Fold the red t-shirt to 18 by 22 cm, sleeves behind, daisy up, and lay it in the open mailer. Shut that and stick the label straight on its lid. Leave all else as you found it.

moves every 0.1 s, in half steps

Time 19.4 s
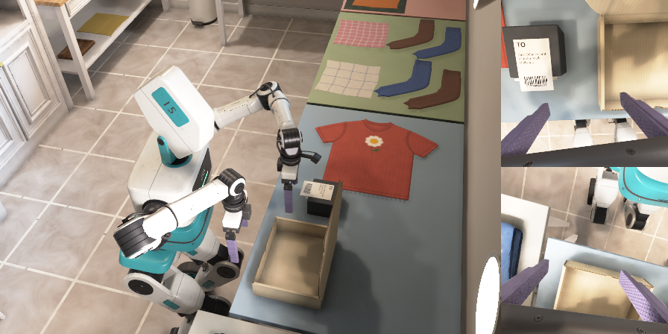C544 R471815490500600500518500598128e414743442 L515830550500600500482500402128e500774623

hold
R500496500 L500496500
R500484500e500484500 L500484500e500484500
R500468500e500466500 L500466500e500466500
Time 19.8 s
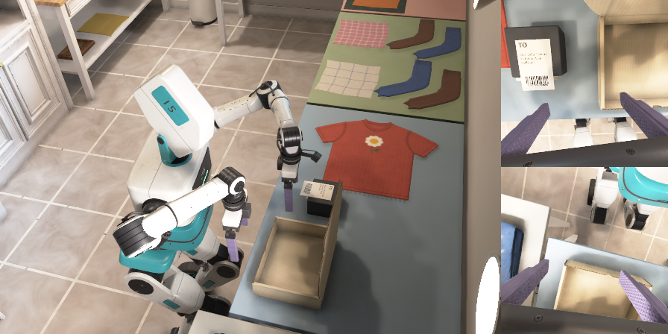C544 R471813490500600500518500598128e414742442 L515828550500600500482500402128e500773623

R500454500e500456500 L500454500e500456500
R500446500e498456502 L500448500e498454498
R500452500e498458502 L500452500e498456498
R500460500e500460500 L500460500e500460500
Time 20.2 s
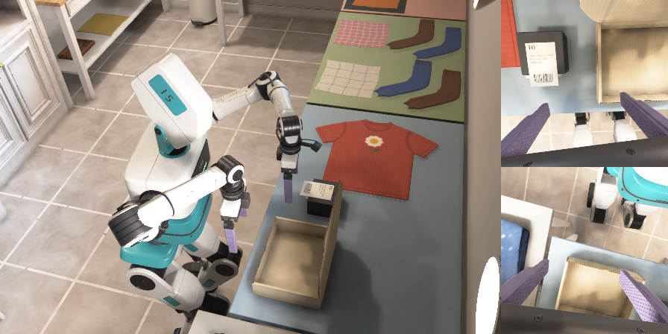C544 R471802490500600500518500598128e414733442 L515817550500600500481500402128e500763623

R500462500e502460500 L500462500e500460500
R500462500e500460500 L500462500e500460500
R500462500e500460500 L500460500e500462500
R500462500e500460500 L500462500e500462500
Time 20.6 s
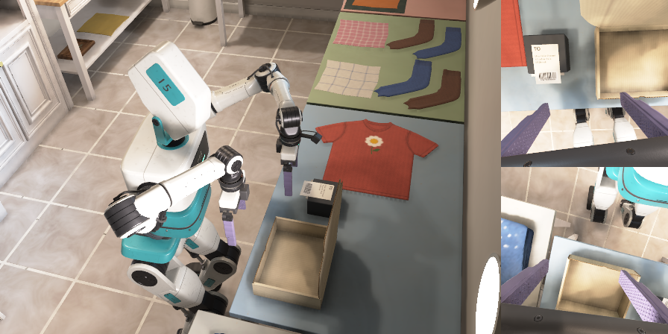C544 R471793490500600500518500598128e414724442 L515808550500600500481500402128e500754623

R500470500e502462498 L500470500e502464502
R500484500e502474498 L500484500e502476502
hold
hold
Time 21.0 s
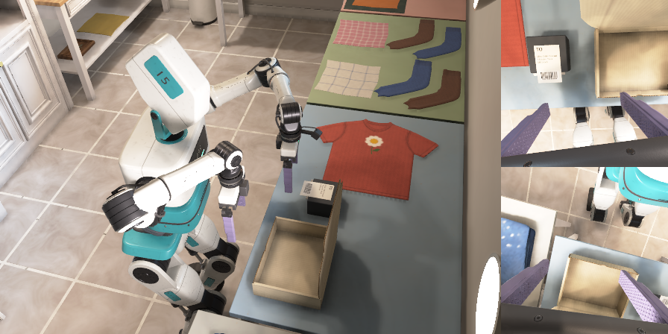C544 R471791490500600500518500598128e414718442 L515805550500600500482500402128e500749623

hold
hold
hold
B500500502
B500500507
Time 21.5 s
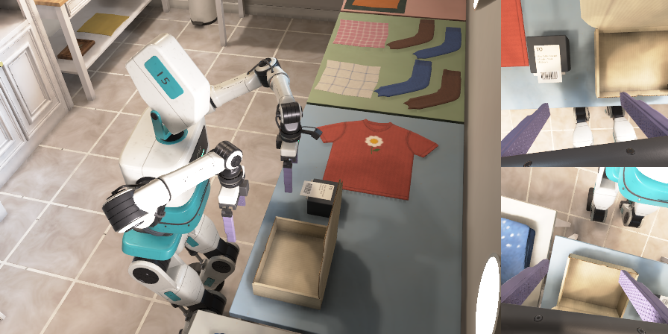C544 R471790491500600500518500598128e414718442 L515805550500600500482500402128e500749623

R500500500 B500500514
B500500521
B500500528
L500500502 B500500534
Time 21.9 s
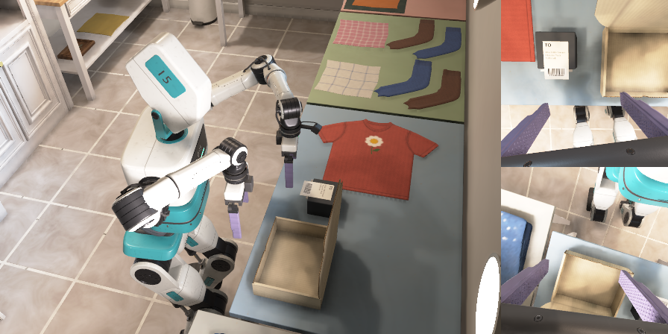C544 R475790495500600500512500599128e421718443 L515805557500600500488500401128e496749629

R500500502 B500500540
B500500546
B500500551
B500500556
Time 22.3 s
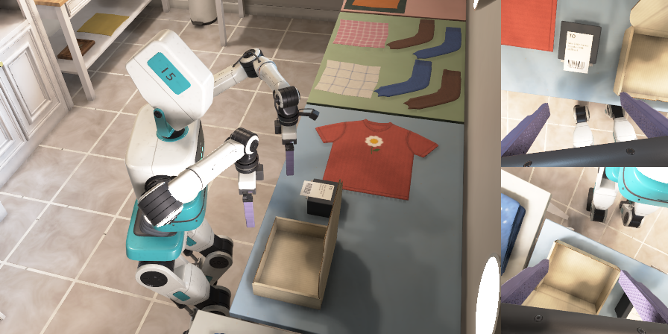C544 R483790505500600500499500600128e436718446 L513805572500600500501500400128e485749641

B500500561
B500500566
B500500570
B500500573
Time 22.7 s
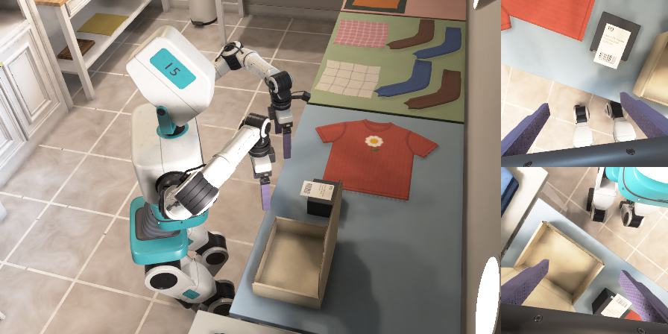C544 R490790519500600500482500598128e457718455 L509805590500600500519500402128e466749655

R500500502 B500500576
L498500502 B500500579
B500500581
B500500582
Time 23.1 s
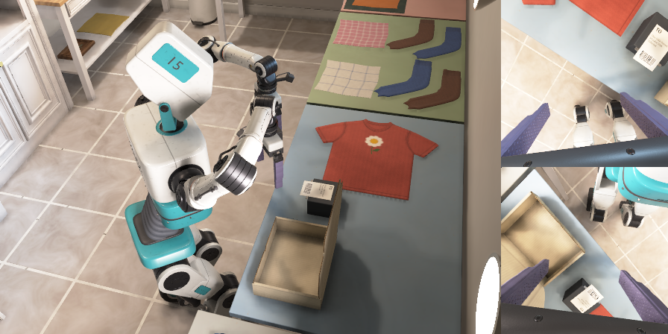C544 R497791544500600500456500590128e480718471 L496805617500600500544500410128e441749667

B500500583
B500500584
B500500584
B500500583
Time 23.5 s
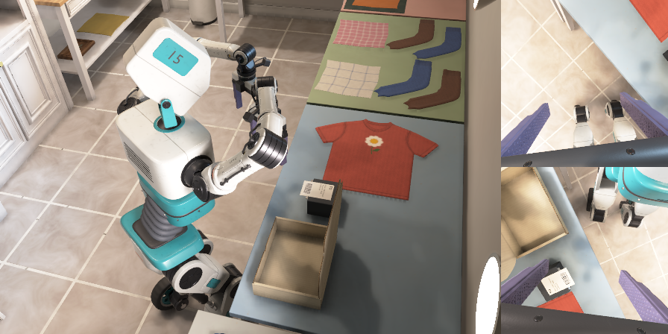C544 R497791567500600500435500576128e499718493 L477805638500600500565500424128e411749673

B500500582
B500500580
B500500578
B500500575
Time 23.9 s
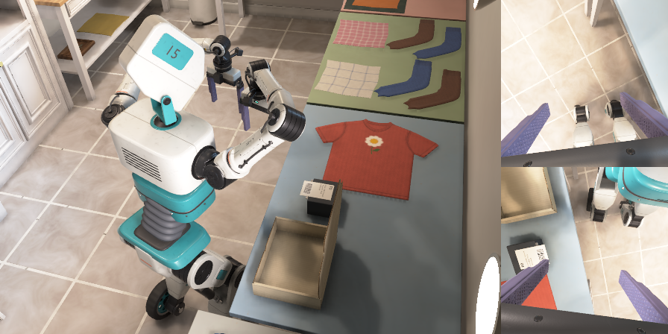C544 R491791590500600500418500557128e511718518 L454805653500600500582500443128e382749671

B500500572
B500500568
L502500500 B500500564
R502500500 B500500559
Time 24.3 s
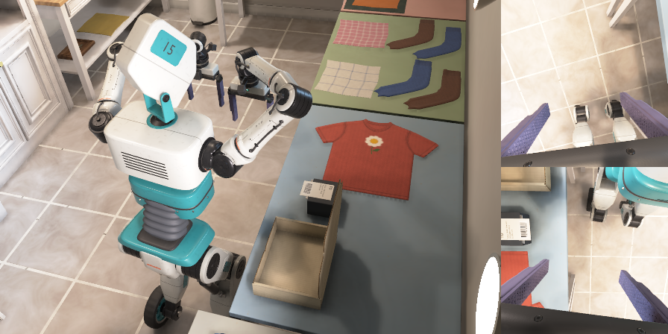C544 R482790607500600500408500539128e517718541 L433805662500600500592500461128e358749663

B500500554
B500500549
B500500543
B500500537
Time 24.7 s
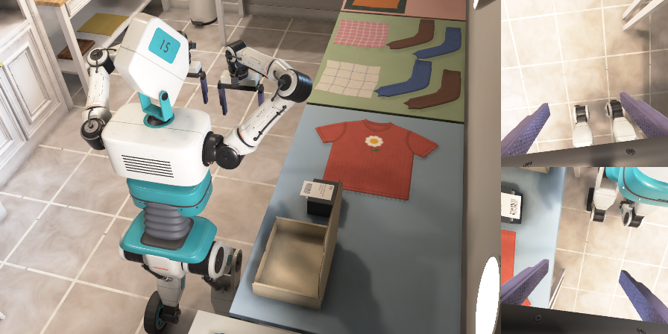C544 R474791617500600500403500526128e518718558 L418805665500600500597500474128e343749655

B500500531
B500500525
R500500498 L502500500 B500500518
R502500498 B500500511
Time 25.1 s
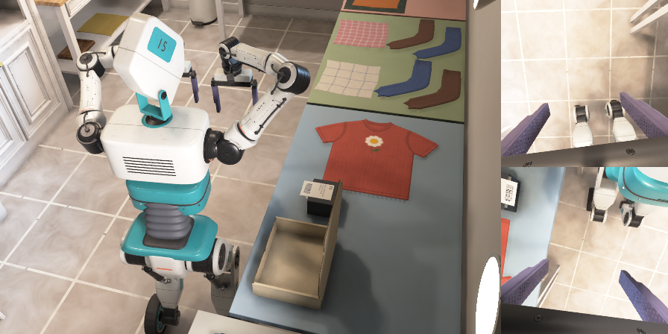C544 R468791623500600500401500517128e517718567 L408805666500600500599500483128e335749650

B500500505
B505500501
B514500500
B525500500
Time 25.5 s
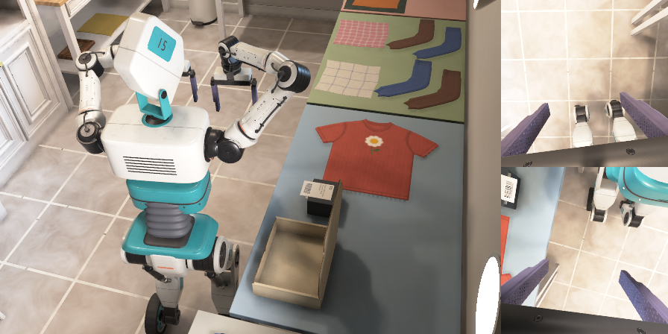C544 R468790626500600500401500516128e518718570 L407805668500600500599500484128e335749652

B535500500
B545500499
B552500499
B558500500
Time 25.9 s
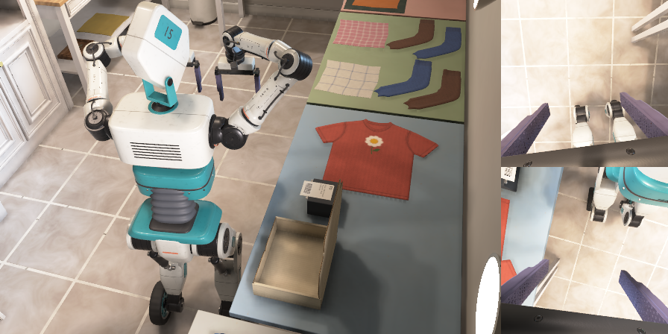C544 R471790644500600500401500516128e521718588 L411805686500600500599500484128e338749670

B563500500
B566500499
B566500499
B565500499
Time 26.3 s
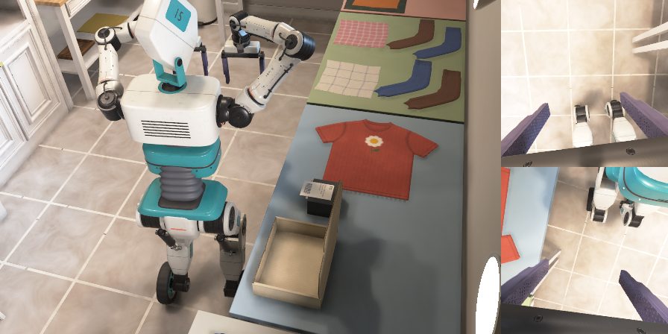C544 R475791669500600500401500516128e526718616 L415805711500600500599500484128e343749698

B563500500
B559500500
B552500500
B545500499
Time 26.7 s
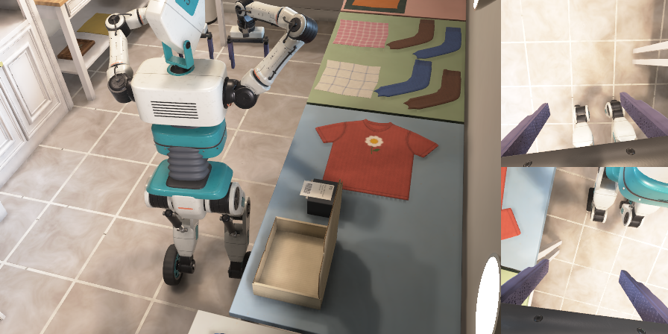C544 R480791699500600500401500516128e530718642 L420805741500600500599500484128e347749724

B536500499
B526500500
B516500500
L500498496
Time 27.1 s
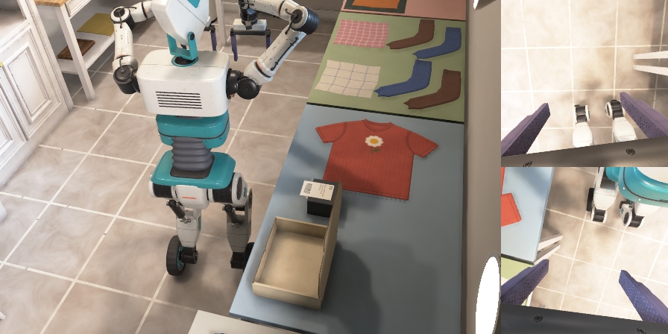C544 R482791710500600500401500516128e532718654 L422805752500600500599500484128e349749737

B502500496
B502500490
B505500483
B508500477
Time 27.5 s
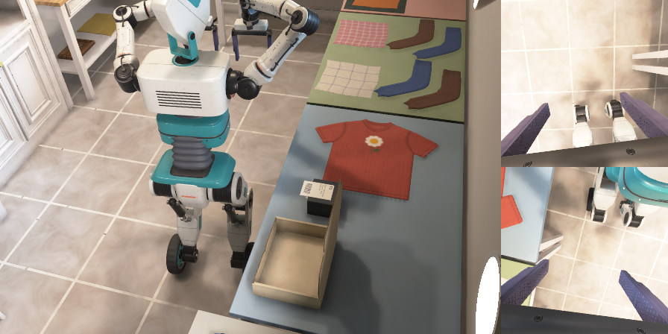C544 R484790710500600500402500519128e532718652 L425805753500600500598500481128e352749740

L502500500 B510500471
B512499465
B514499459
R502500500 B515499453
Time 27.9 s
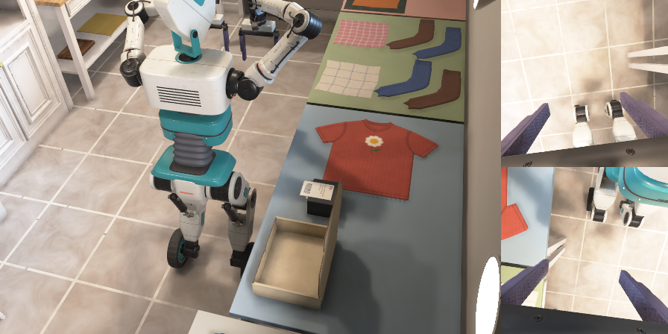C544 R492790707500600500404500529128e534718645 L438805757500600500596500471128e364749751

B516499447
R500500498 B518499442
L502500500 B520499438
B521499434
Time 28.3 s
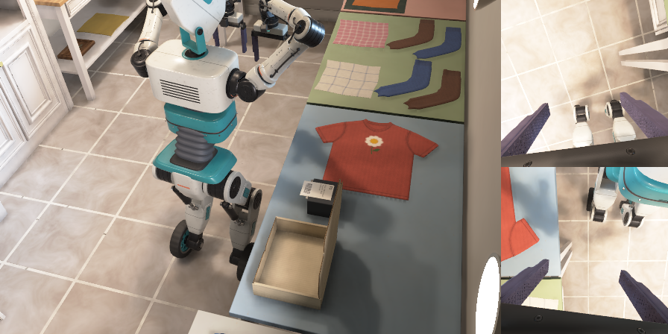C544 R504790701500600500411500546128e535718632 L460805759500600500589500454128e386749766

B522499430
B523499426
B524498423
B525498421
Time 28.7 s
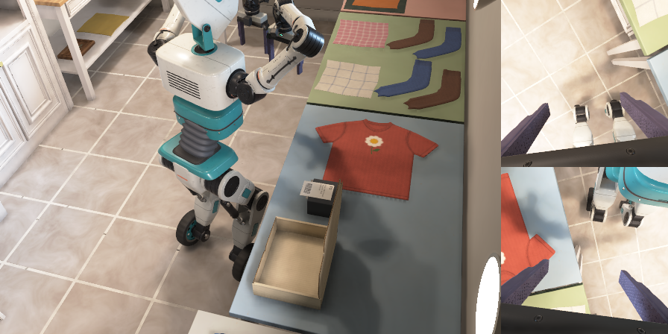C544 R518790690500600500423500564128e532718616 L488805757500600500577500436128e417749780

R502500498 B525498419
B526498418
B526498417
R500500500 B526498416
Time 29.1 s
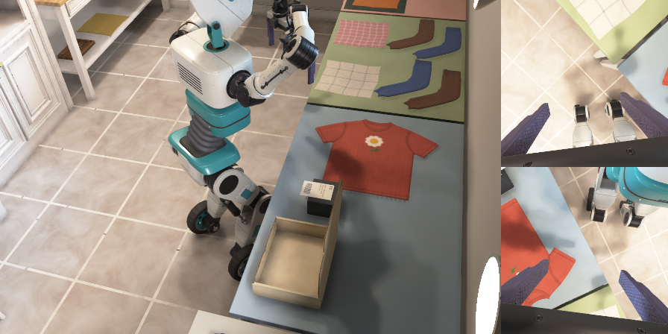C544 R530790675500600500442500581128e526719600 L517805747500600500558500419128e455749787

B526498416
B526498417
B526498418
B526498420
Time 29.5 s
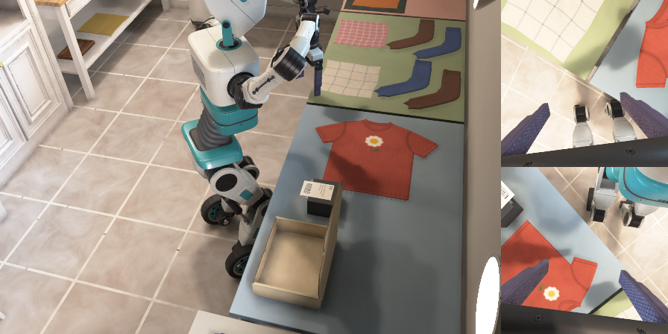C544 R538790656500600500464500593128e515719585 L544805730500600500536500407128e494749784

B525498422
B523498424
B522499427
B522499431
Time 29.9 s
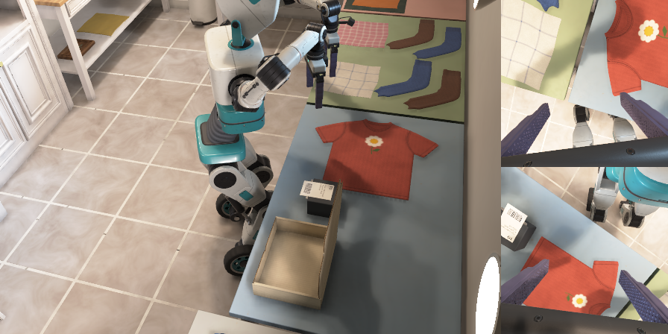C544 R541790638500600500487500599128e501719574 L564805708500600500513500401128e528749773

B521499435
B519499439
B517499444
B516499450
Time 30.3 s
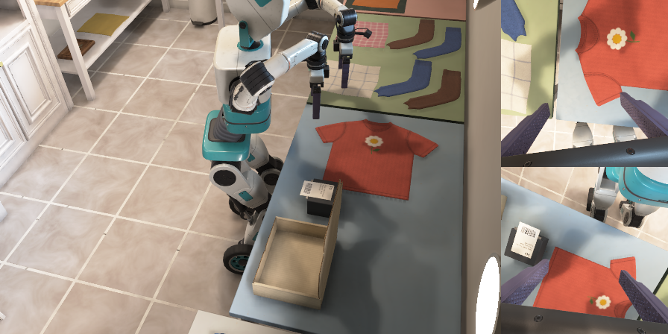C544 R540790624500600500506500600128e489719568 L576805688500600500494500400128e553749758

B514499455
R502500502 B512500460
B511500466
B509500473
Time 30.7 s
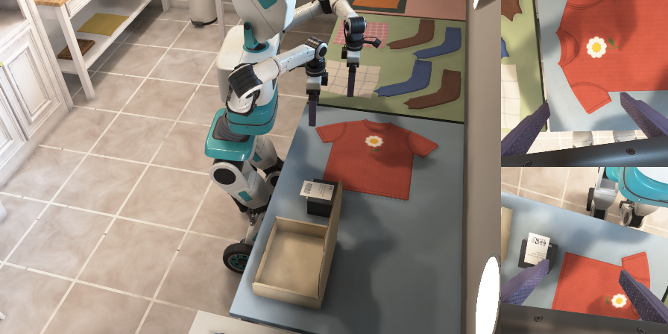C544 R538790614500600500518500598128e481718566 L582805674500600500482500402128e567749746

L500500502 B507500479
B504500486
B502500492
L500500502
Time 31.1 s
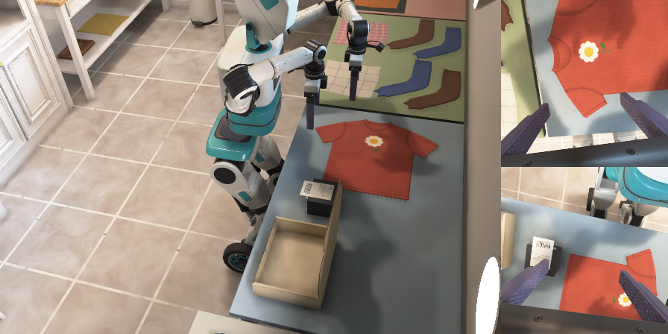C544 R537790611500600500523500597128e478718565 L583805668500600500477500403128e572749742

hold
hold
hold
hold
R500500498
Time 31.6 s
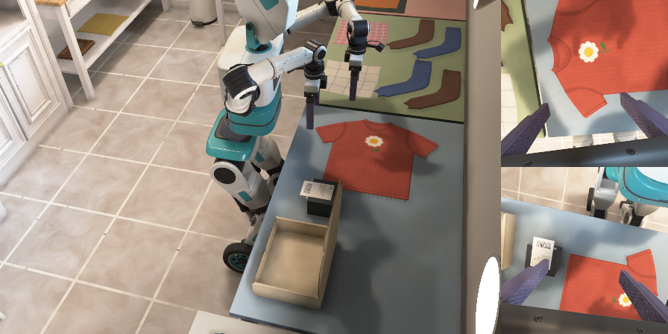C544 R537790611500600500523500597128e478718565 L583805668500600500477500403128e572749742

R500498494500504498500
R501496488502510498500
R501492480502514496500
R502490474502518496500e473506492
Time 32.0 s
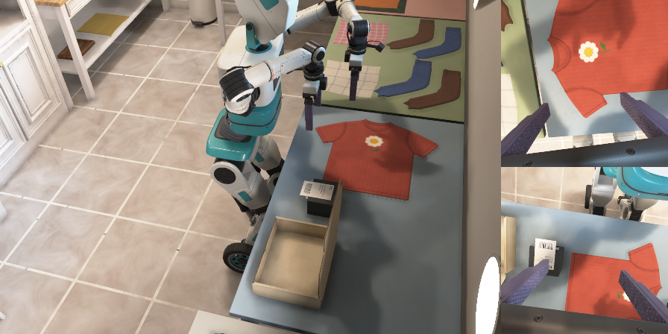C544 R538789608503600501531498595128e475720564 L583805668500600500477500403128e572749742

R500490468504524494500e467508490
R500490462506528494500e461514486
R497490456508532494500e457520485
R497488454507536492500e455526483
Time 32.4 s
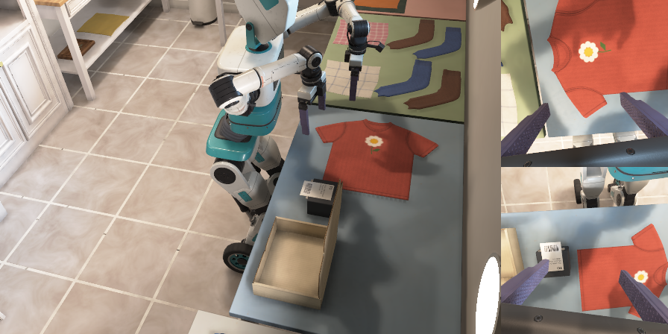C544 R538787600507600505548493587128e467723560 L583805668500600500477500403128e572749742

R495490452509538491500e453530481
R493494450514540493500e451536479
R491496452516540493500e452542477
R491500454518542495500e454548477
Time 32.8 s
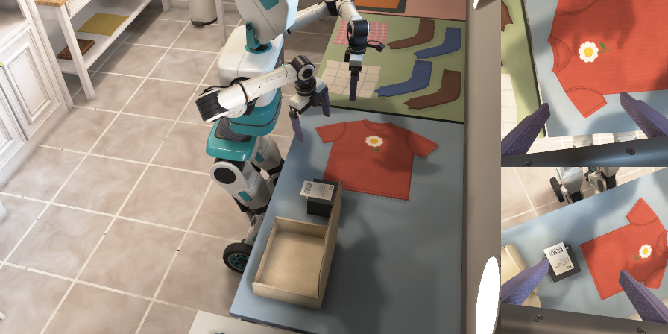C544 R536786589517598513573479565128e456731555 L583805668500600500477500403128e572749742

R491508458520542495500e460556476
R492514464522540497500e464562476
R494518472524538499500
R499522480526536502500
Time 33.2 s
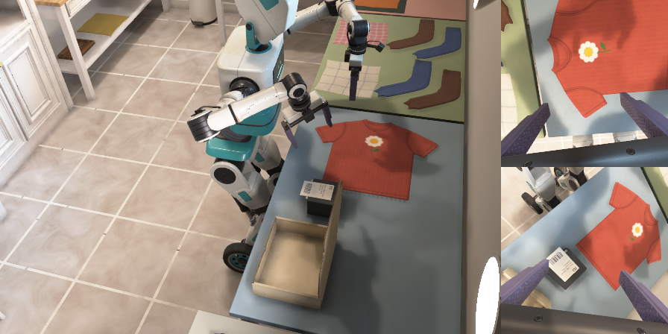C544 R535788582524594523587469538128e448745550 L583805668500600500477500403128e572749742

R503526488528534504500e495570476
R508530498528530506500e504578474
R513530509527524508500e516576475
R517530519525520510500e529568478
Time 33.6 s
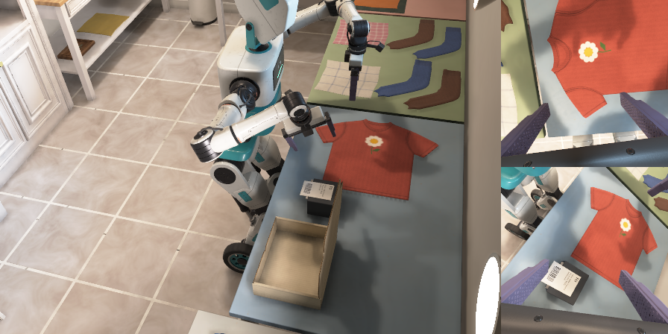C544 R537795582526588539595468508128e449761544 L583805668500600500477500403128e572749742

R522530529523518513500e541566477
R526530536521514515500e551560483
R529526544517510515500e561550486
R529524550511508517500e567538490 Le500498500
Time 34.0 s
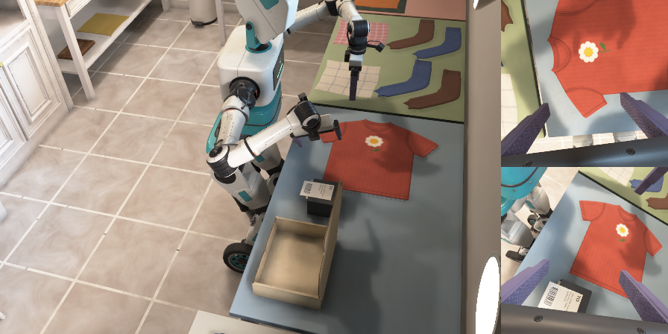C544 R543801590521584549598479494128e460775540 L583805668500600500477500403128e572749742

R527520552507506518500e572524492
R528516556503504518500e580514495
R527514554497502518500e580502499
R521512549493504516500e574490503
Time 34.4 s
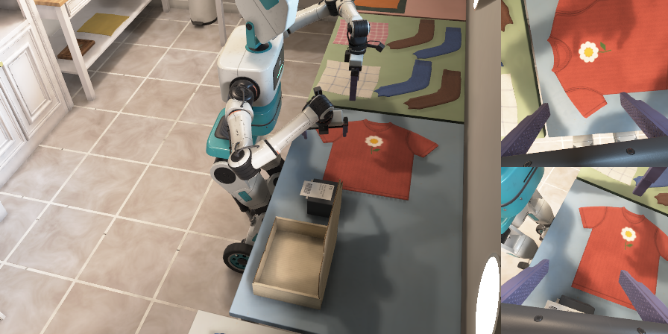C544 R548805602510587549599493491128e477778540 L583805668500600500477500403128e572749742

R519512543487504515500e570480506
R516512537485504515500e565472510 Le500502500
R514510531481504513500e561462514
R511508523479506509500e553458517
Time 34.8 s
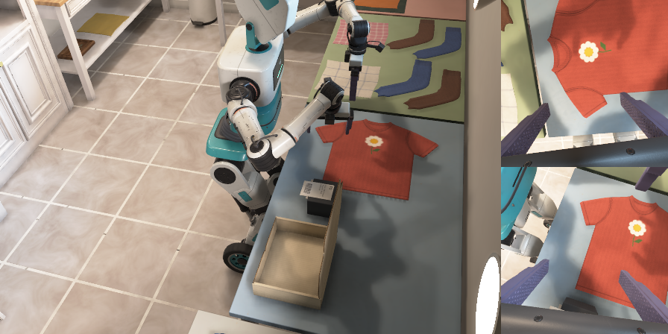C544 R551807609503592539599502489128e492772542 L583805668500600500477500403128e572749742

R511506517478508507500e545458517
R511504509478508507500e541456519
R508504503476508505500e537460520
R508502500476510503500e529462518
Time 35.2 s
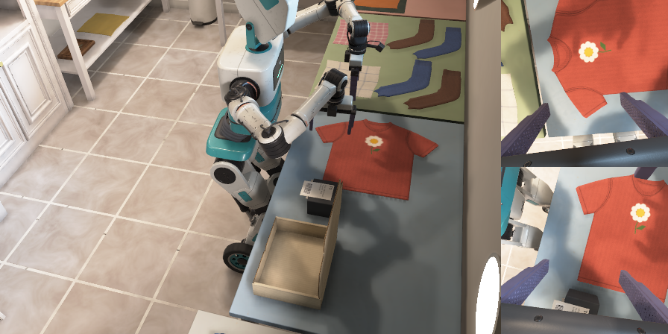C544 R554808611499598520598505481128e502763547 L583805668500600500477500403128e572749742

R508500498478508501500e523460519
R508500496480508499500e519462519
R506500494484508499500e511466515
R505498492486506501500
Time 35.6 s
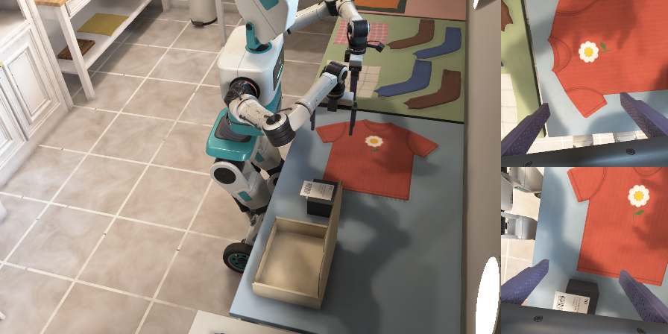C544 R555808610500600506597502474128e506754551 L583805668500600500477500403128e572749742

R504498494488506501500e509478511
R504498496492504499500
R502498496496502498500
hold
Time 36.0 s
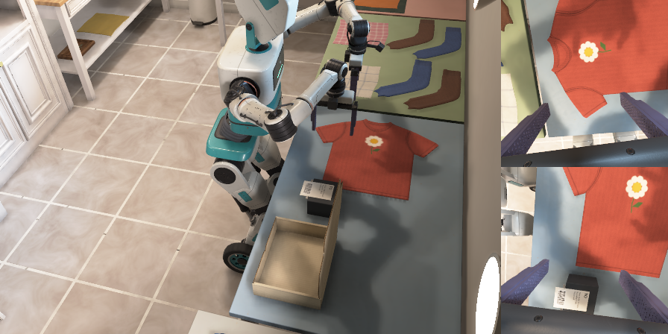C544 R556808609500600500596500471128e507751552 L583805668500600500477500403128e572749742

hold
hold
R506502498 L506504502500496500500
R514506493500500500496 L514508501500492500496
R517508491 L518510501500490500500
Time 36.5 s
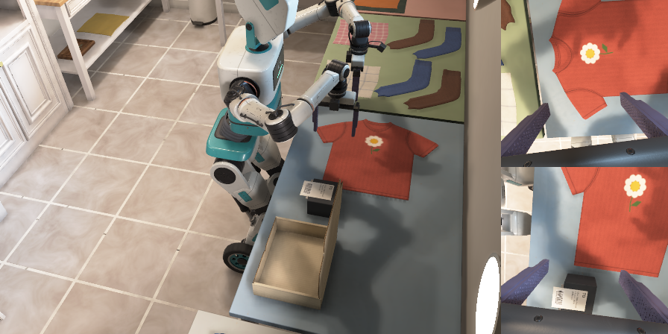C544 R558809608500600500596500471128e508752553 L585806669500600500481500402128e572750742

R517506491500500500494 L518512501500490500494
R517506491 L518512501500490500500
R517508489498500500492 L520512501500488500495
R521508489 L522514501500486500500
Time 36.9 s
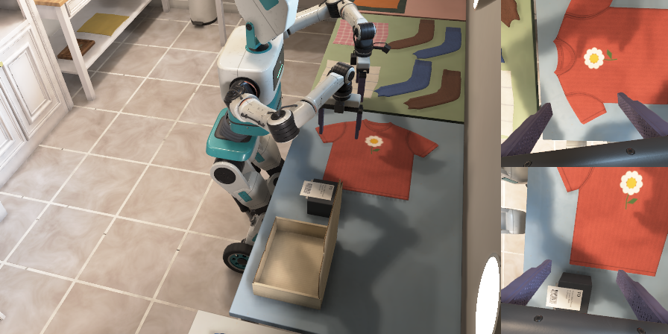C544 R562810606500600500596500471119e509753553 L589809669500600500490500401119e573751742

R523510487500500500496 L524514500500486500496
R525510486 L526516502500484500500
R527512486500500500496 L528518502500482498496
R531514484e508498505 L530520502500480498500
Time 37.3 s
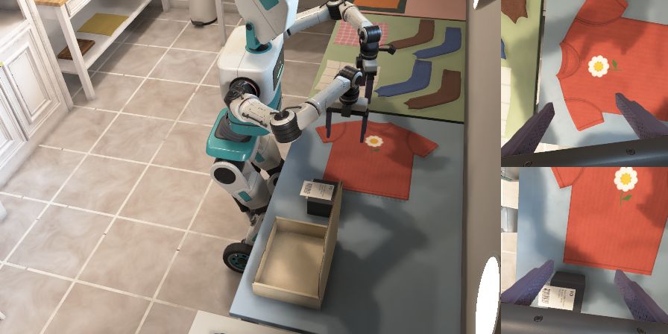C544 R567813603499600500596501471111e511754554 L595813669500600500503500400111e574753741

R533514482500500498495e508500505 L532522502500478500495
R533514482 L534522502500476500500
R535518482500500500494 L536524502500476500494
R537520480 L538526502500474500500
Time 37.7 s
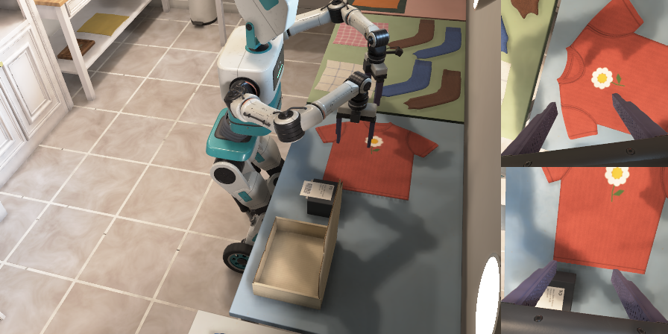C544 R575816599499600500596501471100e514755555 L603818670499600500521500402100e575756739

R537522480500500500494 L540528501500472498493
R539524480 L540530501500470498500
R539526480500500498493 L540532503500468500494
R539526480 L540532503500466500500
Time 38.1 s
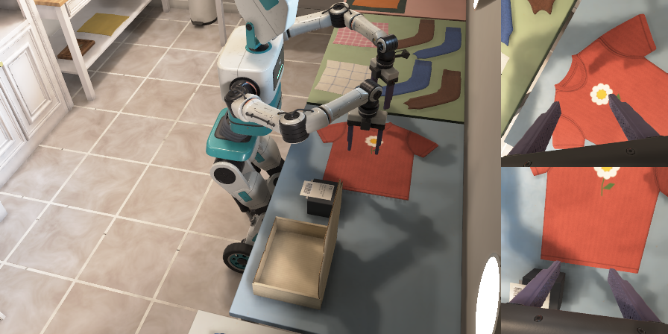C544 R583822594499600501596501472087e518758557 L612825671499600500543500410087e576759736

R539528478498500498493 L538532502500466498492
R539528480 L536532502500466498500
R537530480500500500493 L536532502500464498493
R537532482 L536534502500464500500
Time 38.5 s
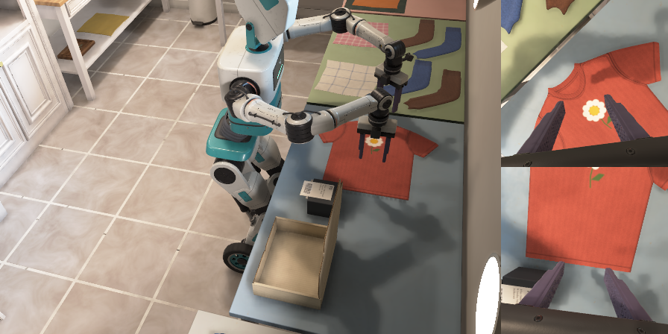C544 R592828590499600500596501471073e522761560 L620832671500600500566500425072e576763732

R533532482500500498493 L534534502500464500493
R531532484 L530534500500464498500
R529532484500500498493 L528532500500464498493
R525532486 L524532500500466498500
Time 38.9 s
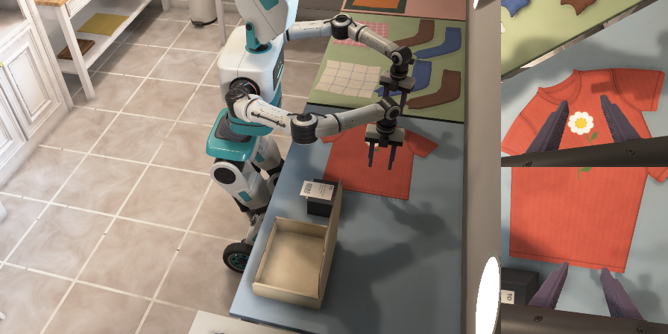C544 R598835586500600500596500472059e527765563 L626839671499600500584501446058e577768727

R523532489500500500494 L522532501500466498494
R521532491 L520530499500468500500
R519530491 L518528501500470500500
R515530491 L514528499500476498500
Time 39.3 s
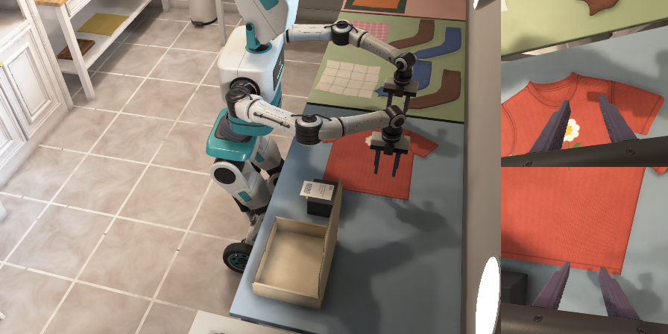C544 R602841585499600501596501472053e530769566 L630845671499600500594501465052e576772723

R514528493 L512526499500486498500
R512528495 L510524501
R510528495498500500497 L508524501500498500497
R510526495 L508522500
